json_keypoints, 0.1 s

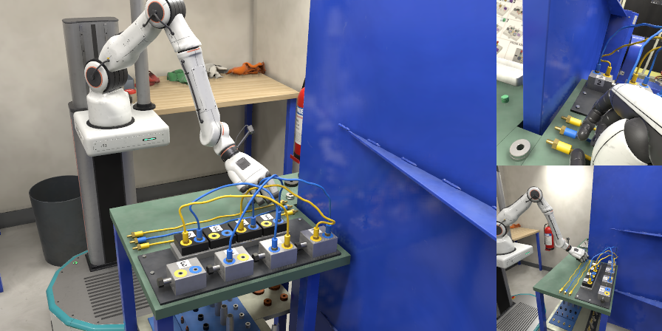R 585 396 18, 16 43 -89, 98 0 18, 4, tips 24 48 155, 25 87 157, 9 61 105, -14 57 94, -30 56 85. Base. Camera 1834 -303 787, -82 40 -41, 43 90 2
{"arm": {"points": [566.0, 344.1, 124.9, 572.9, 395.9, 16.2, 597.0, 395.9, 20.5], "thumb": [24.0, 48.5, 154.8], "index": [24.9, 87.2, 156.8], "middle": [9.1, 61.4, 105.0], "ring": [-13.8, 56.8, 93.6], "little": [-30.2, 55.6, 85.0]}, "base": [0.0, 0.0, 0.000]}

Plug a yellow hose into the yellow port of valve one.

{"arm": {"points": [565.3, 346.6, 109.2, 574.7, 398.6, 1.0, 594.9, 398.6, 4.7], "thumb": [23.9, 50.5, 154.7], "index": [25.9, 82.3, 156.8], "middle": [9.1, 61.5, 105.2], "ring": [-14.0, 56.9, 93.3], "little": [-29.9, 55.8, 84.4]}, "base": [0.1, 0.0, 0.000]}
